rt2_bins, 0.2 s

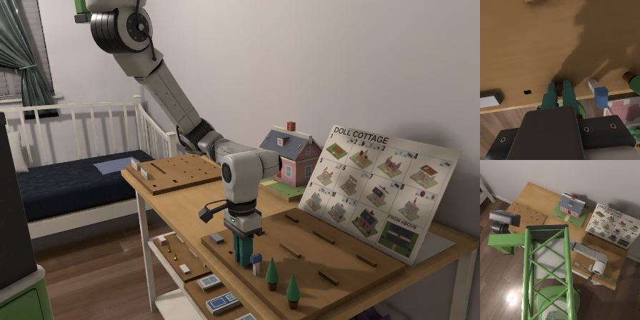R 331 -316 834, 0 0 -100, -47 -88 0, 13. Base. Camera -332 -711 1314, 82 49 -29, 50 -86 -3

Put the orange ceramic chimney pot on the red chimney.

0 130 128 144 128 128 128 255 128 128 128
